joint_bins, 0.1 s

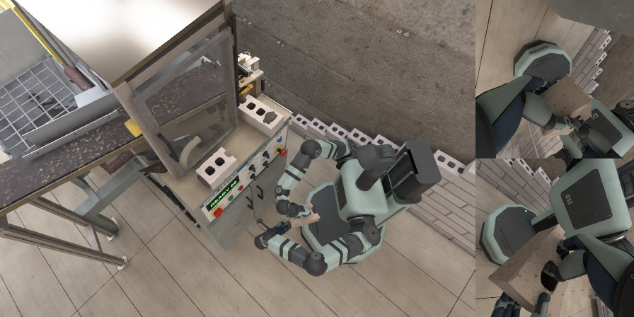R joints 136 -12 43 81 -41 -86 -112, 324 86 664, -4 14 -99, -97 -26 0, 13, tips 14 25 104, 20 51 105, 7 51 105, -8 37 46. L joints 118 29 45 87 42 -89 19, 378 99 648, -80 -57 19, 17 10 98, 61, tips 13 -3 104, 18 -78 105, 4 -76 105, -10 -79 102. Torso joints 321. Camera 523 471 2043, 7 -46 -88, -100 1 -9

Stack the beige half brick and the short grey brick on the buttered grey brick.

128 128 128 128 125 128 130 0 128 128 128 128 128 128 128 128 128 128 128 128 128 128 128 128 127 128 128 148 128 128 128 128 128 128 128 128 128 128 128 128 135
